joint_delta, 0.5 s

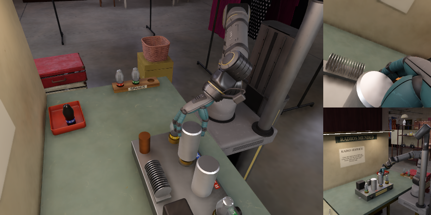R joints -77 -15 -22 118 -45 56 100, 358 252 186, 11 31 -95, 94 -34 -1, 51, tips 13 9 105, 18 72 105, 3 72 105. Torso joints 471. Base. Camera 605 622 618, -30 -72 -62, -94 35 4

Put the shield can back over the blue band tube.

R521527506567466423565485t504540488i499472494m501486497 B500500500
